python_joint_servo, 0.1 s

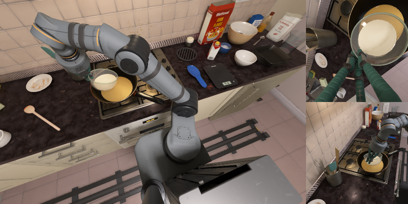R joints 26 -86 36 51 -44 95 -134, 520 321 191, 34 7 -94, -21 -97 -14, 9. Torso joints 748. Camera 4 146 654, 48 -17 -86, -33 -94 0
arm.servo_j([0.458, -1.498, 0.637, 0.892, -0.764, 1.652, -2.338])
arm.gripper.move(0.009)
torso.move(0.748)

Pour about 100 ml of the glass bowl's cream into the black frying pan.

arm.servo_j([0.461, -1.525, 0.633, 0.903, -0.739, 1.655, -2.293])
arm.gripper.move(0.000)
